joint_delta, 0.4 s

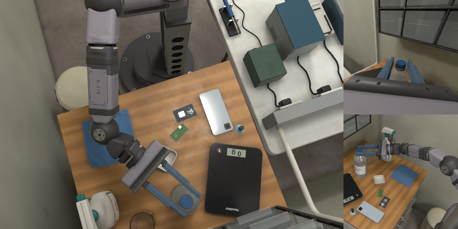R joints -78 66 50 -81 -52 64, 14 767 211, -62 76 -17, 78 63 -1, 48. Torso joints 853. Camera 47 695 987, -4 -20 -98, -98 18 1

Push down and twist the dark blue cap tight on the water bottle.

R503539473554468456500
